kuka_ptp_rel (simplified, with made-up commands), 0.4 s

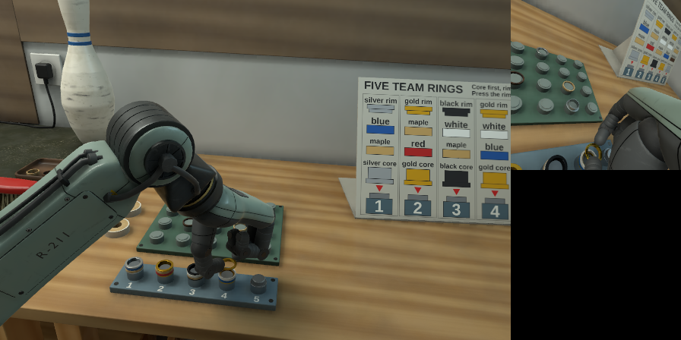R joints 63 1 122 7 -88 -11, 334 -396 46, -1 0 -100, 64 -77 -1, 9, tips 22 35 129, 24 74 131, 8 54 78, -13 50 69. Torso joints 661. Camera -110 -392 414, 90 -7 -42, -6 -100 4

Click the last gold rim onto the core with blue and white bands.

PTP_REL {A1 0.25, A2 -0.57, A3 -0.34, A4 0.16, A5 0.89, A6 -0.32}
GRIP(0.0)
